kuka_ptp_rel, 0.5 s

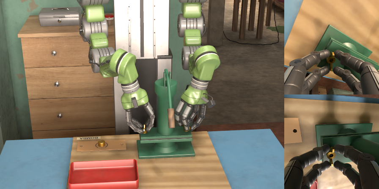R joints -15 -11 58 66 142 140 55, 478 -25 110, -1 27 -96, -3 96 27, 7, tips 19 -11 147, 18 12 146, -18 12 146, -18 -11 147. L joints -1 -15 59 71 77 -151 -169, 474 129 110, 0 -24 -97, 51 -84 21, 6, tips 18 11 147, 18 -11 146, -18 -11 147, -18 11 146. Torso joints 750. Base. Camera 1903 -97 864, -91 4 -40, 5 100 -1

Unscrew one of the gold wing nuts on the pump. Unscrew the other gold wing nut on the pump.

R: PTP_REL {A1 -2.98, A2 -1.14, A3 6.47, A4 -7.09, A5 -4.73, A6 -0.81, A7 -51.87}
R: GRIP(0.0)
R: SET_thumb({thumb_x 0.0, thumb_y 5.2, thumb_z -1.4})
R: SET_index({index_x 0.0, index_y -4.8, index_z -1.2})
R: SET_middle({middle_x 0.0, middle_y -6.5, middle_z -1.7})
R: SET_ring({ring_x 0.0, ring_y 5.6, ring_z -2.0})
L: PTP_REL {A1 -3.21, A2 -4.94, A3 12.24, A4 -10.95, A5 -11.77, A6 7.45, A7 47.66}
L: GRIP(0.0)
L: SET_thumb({thumb_x 0.0, thumb_y -0.5, thumb_z -0.7})
L: SET_index({index_x 0.0, index_y 6.6, index_z -0.7})
L: SET_middle({middle_x 0.0, middle_y 2.4, middle_z -1.2})
L: SET_ring({ring_x 0.0, ring_y -5.8, ring_z -0.8})
SET_torso({t1 -1.5})
